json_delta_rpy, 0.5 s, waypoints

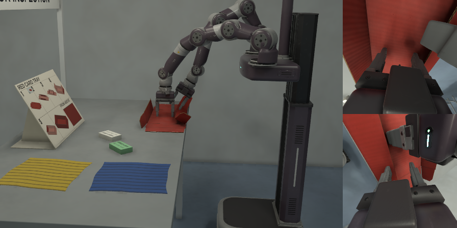R 481 -71 51, 51 2 -86, 86 4 52, 51. L 530 5 15, 0 0 -100, -100 -6 0, 70. Base. Camera 266 2083 580, 11 -96 -26, -99 -11 1

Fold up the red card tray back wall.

{"right": {"position": {"x": -3.4, "y": 0.3, "z": 9.1}, "rotation": {"roll": 0.0, "pitch": -1.0, "yaw": 0.1}}, "left": {"position": {"x": -1.6, "y": 1.2, "z": -8.8}, "rotation": {"roll": 0.1, "pitch": -0.3, "yaw": -0.2}, "grip": 0.75}, "base": {"forward": -0.1, "left": 0.0, "turn_left": 0.0}}
